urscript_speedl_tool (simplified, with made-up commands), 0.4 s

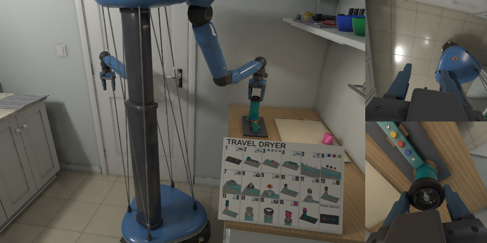R 463 557 1562, 0 100 0, -82 0 57, 68. L -520 557 1768, 0 100 0, 98 0 -18, 56. Base. Camera 1547, 0 42 91, 100 0 0

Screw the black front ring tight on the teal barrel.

right: speedl(in_tool([0.000, 0.000, 0.001, 0.00, 0.00, -0.50]), a=5)
right: rq_move(33)
left: speedl(in_tool([0.000, 0.000, 0.000, 0.00, 0.00, 0.00]), a=5)
left: rq_move(102)
set_base([0.000, 0.000, 0.000])
